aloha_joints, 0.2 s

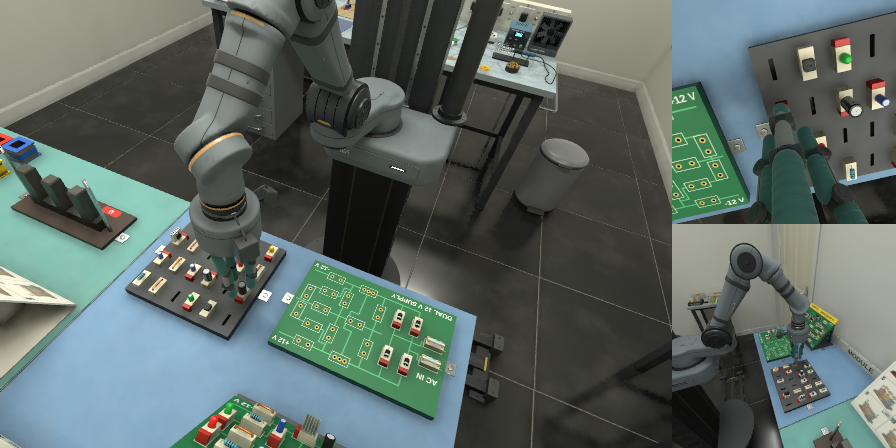R joints 12 -5 26 116 -11 45 -49, 540 -73 875, 0 0 -100, 50 -87 0, 26. Torso joints 709. Base. Camera 843 193 1466, -65 -20 -73, -39 92 9
[0.212, -0.087, 0.446, 2.019, -0.200, 0.785, -0.857, 0.20, 0.709, 0.000, 0.000, 0.000]

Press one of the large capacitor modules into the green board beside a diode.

[0.214, -0.089, 0.448, 2.020, -0.197, 0.782, -0.865, 0.20, 0.709, 0.000, 0.000, 0.000]
